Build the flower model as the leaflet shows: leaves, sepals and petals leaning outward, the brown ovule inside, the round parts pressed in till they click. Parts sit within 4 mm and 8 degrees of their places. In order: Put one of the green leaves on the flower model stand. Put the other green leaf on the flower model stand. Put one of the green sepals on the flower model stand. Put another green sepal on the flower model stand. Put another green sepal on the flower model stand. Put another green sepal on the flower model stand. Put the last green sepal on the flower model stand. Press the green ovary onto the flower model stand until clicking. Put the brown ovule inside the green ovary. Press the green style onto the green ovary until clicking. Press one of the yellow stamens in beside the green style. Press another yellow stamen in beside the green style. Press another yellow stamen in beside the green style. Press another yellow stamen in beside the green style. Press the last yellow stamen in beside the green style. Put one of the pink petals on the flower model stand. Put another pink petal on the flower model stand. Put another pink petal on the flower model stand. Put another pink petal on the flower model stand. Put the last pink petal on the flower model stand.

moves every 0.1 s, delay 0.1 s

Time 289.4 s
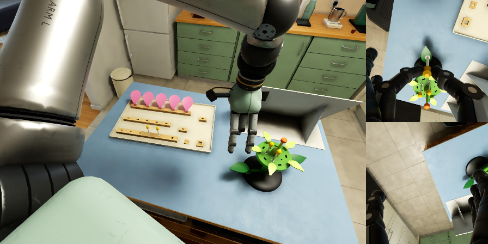C548 R633560263499600500416500555126t500425645i523574647m500574647r477574647e601483193 L541598334499600498504502600008t500514644i523422645m500488646r477422645e466506338 E534548

L565490492500512500500
L566497495500512499500
L563511498500511499500
L556526501500510499500
L543538503500508499500
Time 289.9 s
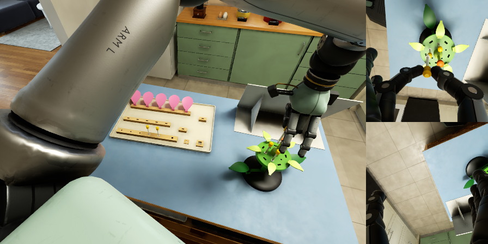C548 R633560263499600500416500555126t500425645i523574647m500574647r477574647e601483193 L576598331498600498525503597008t500514644i523422645m500488646r477422645e500508323 E534548

L527545504500505499500
L512544504
L502537502501501499500
L498524501
L497510500
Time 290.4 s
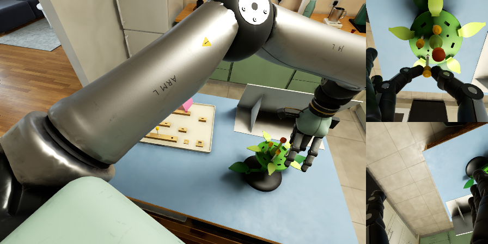C548 R633560263499600500416500555126t500425645i523574647m500574647r477574647e601483193 L588620332498600498532503595008t500514644i523422645m500488646r477422645e516525317 E534548

hold
L498499499
hold
hold
hold
L496500501
